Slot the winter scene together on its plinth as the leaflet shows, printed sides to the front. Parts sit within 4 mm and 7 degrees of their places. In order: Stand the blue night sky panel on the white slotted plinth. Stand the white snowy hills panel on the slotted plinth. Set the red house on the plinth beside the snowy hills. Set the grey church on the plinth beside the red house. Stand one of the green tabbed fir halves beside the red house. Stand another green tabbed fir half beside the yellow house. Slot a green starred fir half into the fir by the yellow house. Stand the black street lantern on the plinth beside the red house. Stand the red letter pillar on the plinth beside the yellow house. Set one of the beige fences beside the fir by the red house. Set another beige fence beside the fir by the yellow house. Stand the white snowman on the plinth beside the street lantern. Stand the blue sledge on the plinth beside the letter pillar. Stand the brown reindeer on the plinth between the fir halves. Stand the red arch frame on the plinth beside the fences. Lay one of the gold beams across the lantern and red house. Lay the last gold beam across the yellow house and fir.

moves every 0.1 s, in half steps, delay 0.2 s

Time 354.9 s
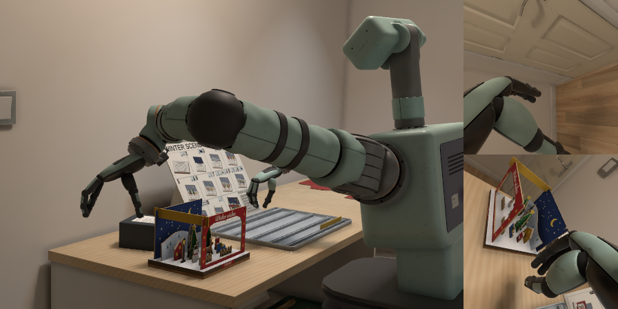C507 R528589708492600495405491470013t513527604i518552605m503552606e624565712 L449564553504593463598503520080t513510603i518411604m503410605e498514503

R568516572500534498500e559492493
R568516572500534496500e553494490
R568516574502532496500
R566516574502530498500
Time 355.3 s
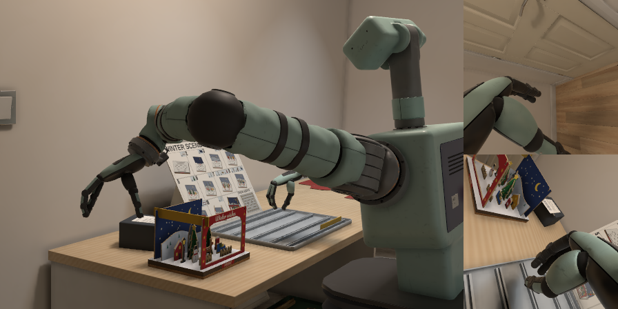C507 R545594727492600498400492499013t513527604i518552605m503552606e643562711 L449564553504593463598503520080t513510603i518411604m503410605e498514503

R566518572502530498500
R568516572502530498500
R568516572500528498500
R566516574500528498500
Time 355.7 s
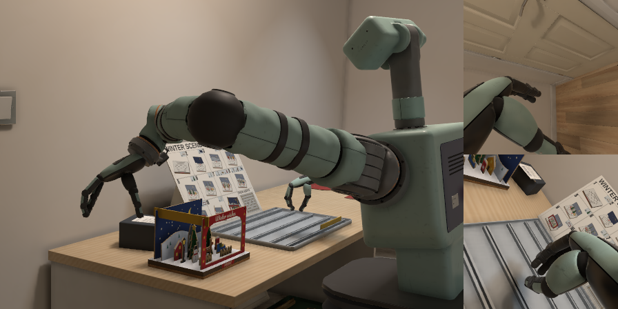C507 R560598744493600500403493522013t513527604i518552605m503552606e653560708 L449564553504593463598503520080t513510603i518411604m503410605e498514504

R566516574502526496500
R568516574502524496500
R566514574502522498500
R563516568502518498500
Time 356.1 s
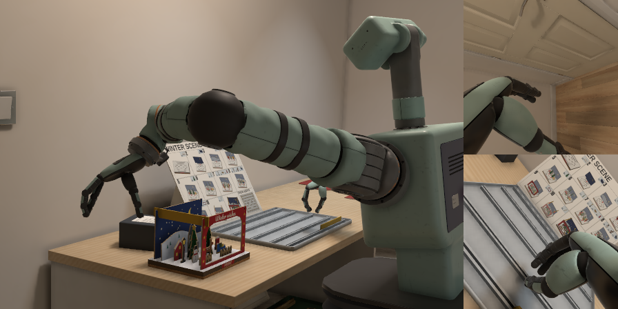C507 R575602761495600502409494541013t513527604i518552605m503552606e657559706 L449564553504593463598503520080t513510603i518411604m503410605e498514504

R554518558502514498500
R539520543500510498500
R523524525500506498500
R509518509
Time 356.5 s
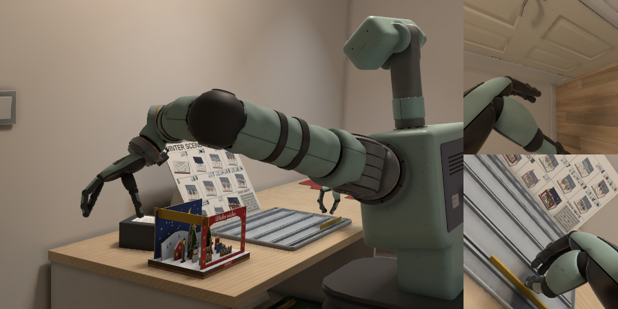C507 R588606775495600503415495552013t513527604i518552605m503552606e655561706 L449563553504593463598503520080t513510603i518411604m503410605e498514504

R502506500
R500498498502500500500
hold
hold
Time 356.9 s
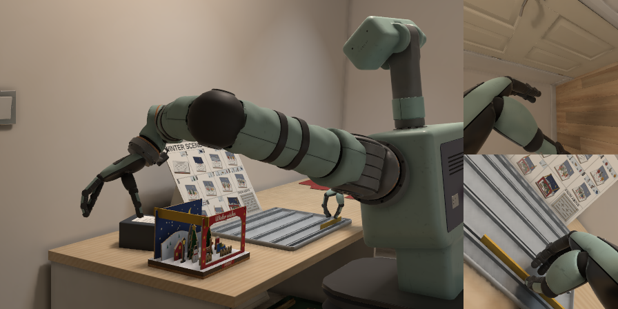C507 R590610778496600503416495554013t513527604i518552605m503552606e654563706 L449563553504593463598503520080t513510603i518411604m503410605e498514504

hold
hold
R498496496
R499496494
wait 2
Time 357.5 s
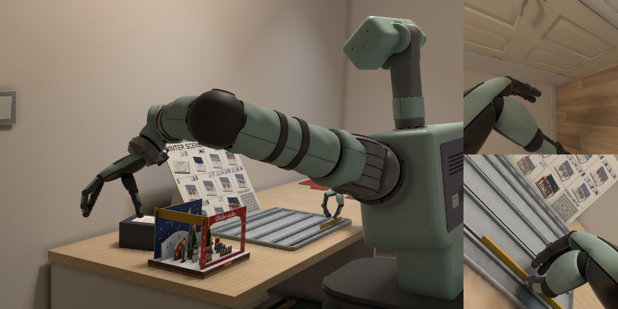C507 R589610777496600503416495554013t513527604i518552605m503552606e655563706 L449563553504593463598503520080t513510603i518411604m503410605e498514504

R500504500
R498510502500498502500
R498512500
R500512498
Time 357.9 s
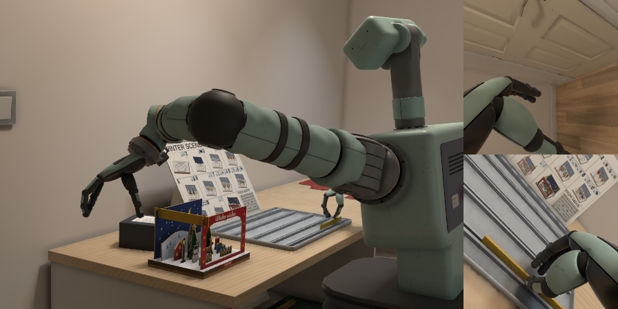C507 R589611777496600503416495553013t513527604i518552605m503552606e654564706 L449563553504593463598503520080t513510603i518411604m503410605e498514504

R502514498
R502512498
R502506496
hold
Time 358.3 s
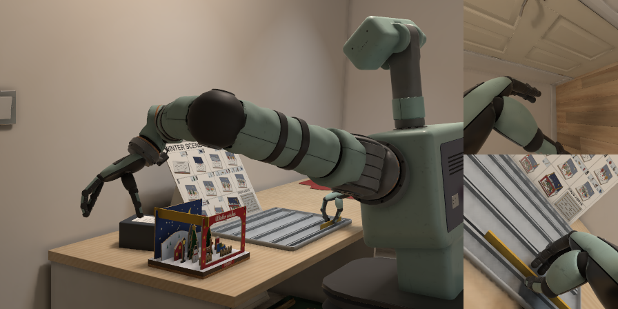C507 R589615778495600503415494553013t513527604i518552605m503552606e653566706 L449563553504593463598503520080t513510603i518411604m503410605e498514504

R500496498
hold
Rt500502500i500497500m500496500
Rt500505500i500495500m500494500
Ri500494500m500494500
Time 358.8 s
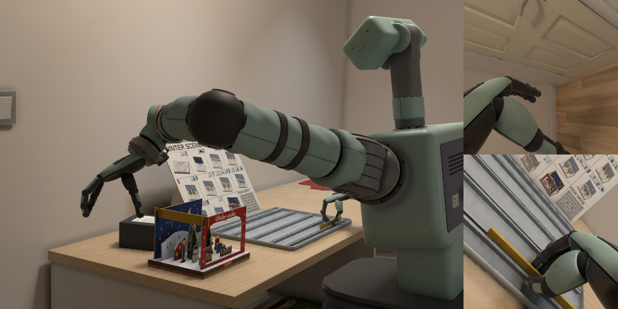C507 R589615778495600503415494553013t513527604i518552605m503552606e653566706 L449563553504593463598503520080t513510603i518411604m503410605e498514504

Rt500504500i500494500m500494500
Rt500504500i500494499m500495499
Rt499504500
Rt500503499m500498499
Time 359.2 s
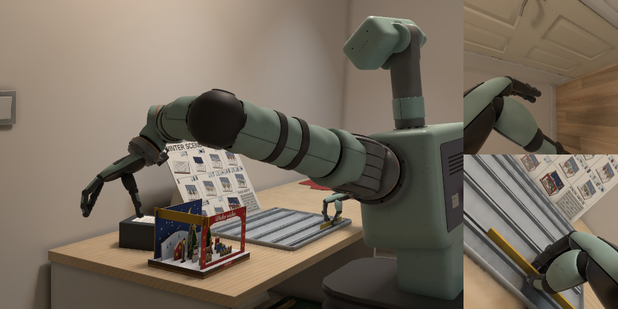C507 R589615778495600503415494553002t513531604i518546606m503545606e653566706 L449563553504593463598503520080t513510603i518411604m503410605e498514504

Rt501508497i499496498m501497498
Rt501512495i499493497m501496497
hold
Ri499492497m500495498
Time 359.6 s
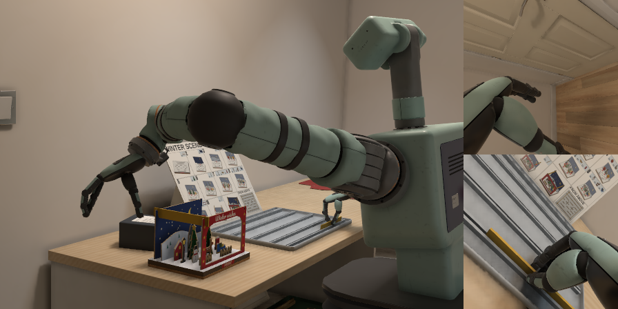C507 R589615778495600503415494553000t513532604i518544605m503544606e653566706 L449563553504593463598503520080t513510603i518411604m503410605e498514504

Rt501511496
hold
hold
Rt502511496i500494498
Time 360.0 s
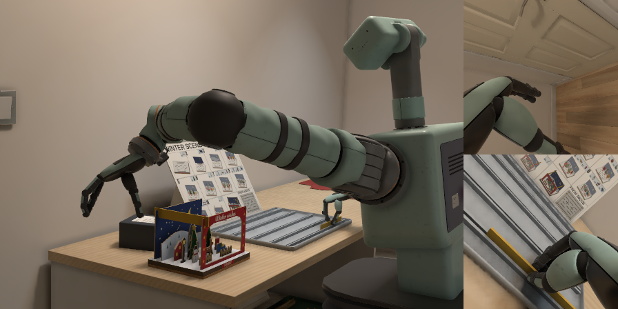C507 R589615778495600503415494553000t513533604i517544605m503544606e653566706 L449563553504593463598503520080t513510603i518411604m503410605e498514504

hold
hold
Rt501511496
Ri499493497
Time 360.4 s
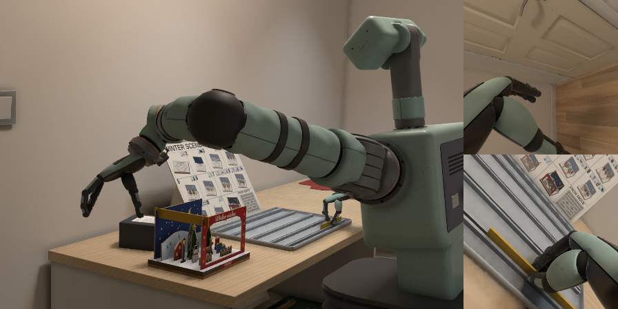C507 R589615778495600503415494553000t513533604i518544605m503544606e653566706 L449563553504593463598503520080t513510603i518411604m503410605e498514504

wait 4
R502490498
R502482498
R500472498
R500468496
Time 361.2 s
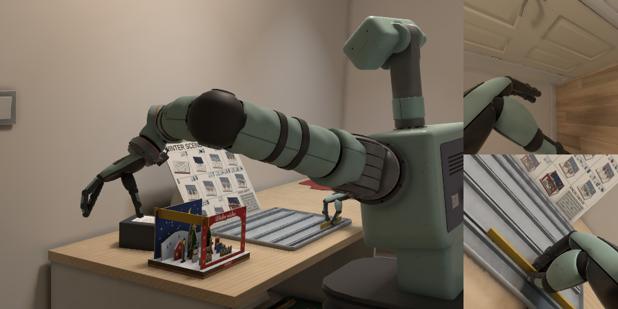C507 R589615778495600503415494553000t513533604i517544605m503544606e653566706 L449563553504593463598503520080t513510603i518411604m503410605e498514504

R500476496
hold
hold
hold
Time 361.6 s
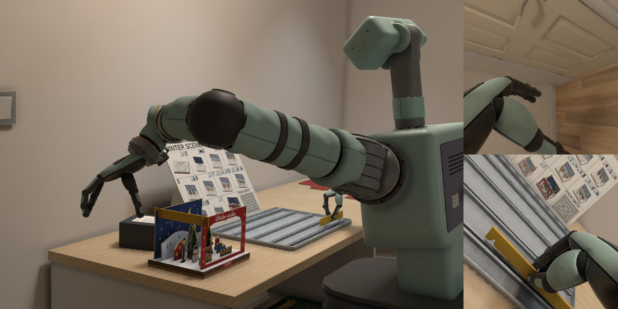C507 R589610777495600503415494553000t513533604i517544605m503544606e654563706 L449563553504593463598503520080t513510603i518411604m503410605e498514504

R495482491500498500500
R484468480500494500500
R466464462500488500500
R448466446500482500500
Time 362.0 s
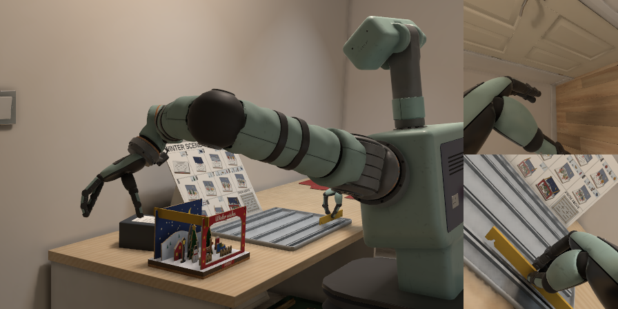C507 R588608777495600503415494552000t513533604i517544605m503544605e655562707 L449563553504593463598503520080t513510603i518411604m503410605e498514504

R437470434500476500500
R433474430498470502500
R433474430498466502500
R435472430498464502500
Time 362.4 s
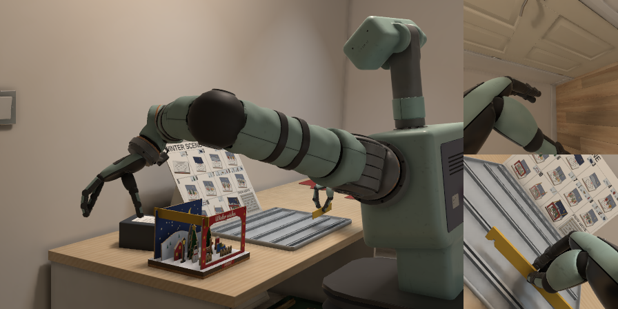C507 R576601765495600502408495538000t513533604i517544605m503544605e654560708 L449563553504593463598503520080t513510603i518411604m503410605e498514504

R437472432498464502500
R441474437500464502500
R442476441500464502500
R444476441498464500500e451514510
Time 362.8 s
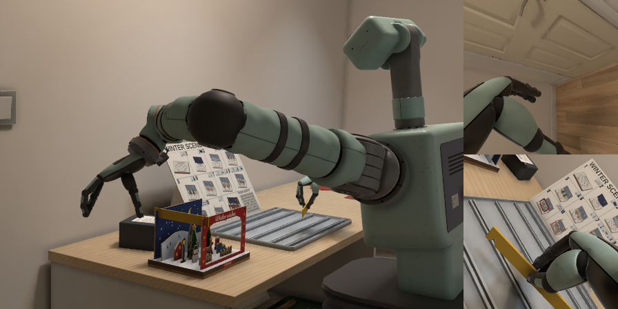C507 R561596750494600500401494513000t513533604i517544605m503543605e647560710 L449563553504593463598503520080t513510603i518411604m503410605e498514504

R446476444498464500500
R446476444498466502500
R448476444500466502500
R448476444500464502500
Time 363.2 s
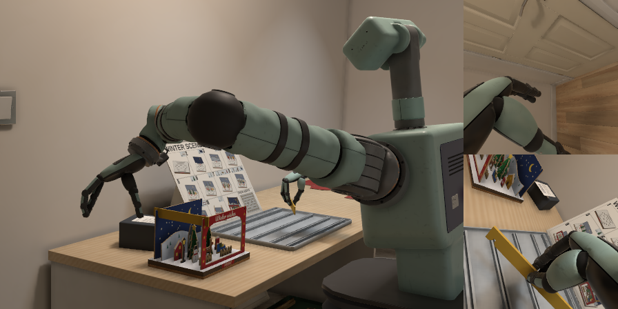C507 R549592738495600498401494486000t513533604i517544605m503543605e637562712 L449564553504593463598503520080t513510603i518411604m503410605e498514504

R448476446498464502500
R446476446498466502500
R446478444500466500500
R446476442500466500500
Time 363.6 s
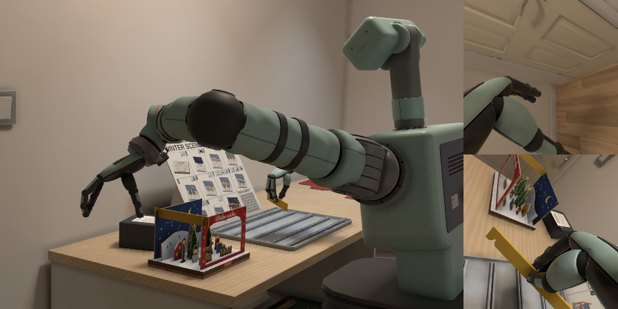C507 R537587726495600496409493460000t513533604i517544605m503543605e624562713 L449563553504593463598503520080t513510603i518411604m503410605e498514504

R444476441498466502500
R441474439498464502500
R437474436500464502500
R435472432500466502500
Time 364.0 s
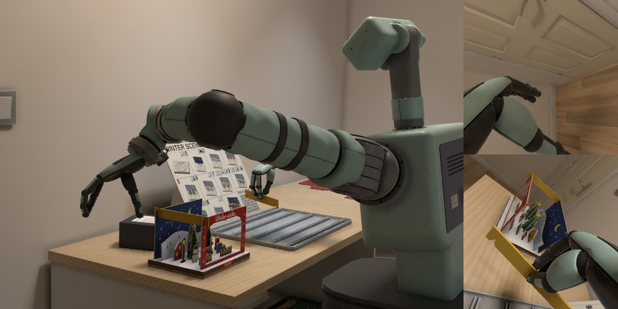C507 R524583713496600494423493437000t513533604i517544605m503543605e607560712 L449564553504593463598503520080t513510603i518411604m503410605e498514503

R435472430500470500500
R435474432500472500500
R443480439500476502500
R454486448500482502500
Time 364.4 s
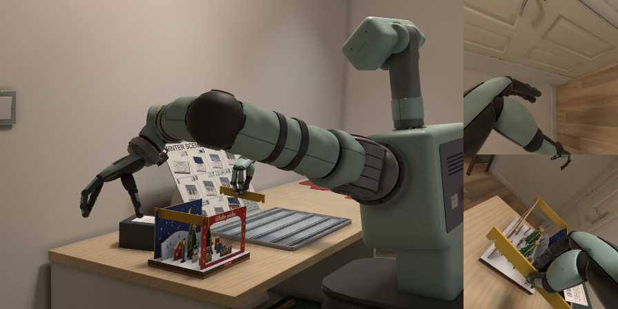C507 R509578698497600493441493420000t513533604i517544605m503543605e588556706 L449564553504593463598503520080t513510603i518411604m503410605e498514503

R470496466500490502500
R482506480500496502500
R495506491
hold
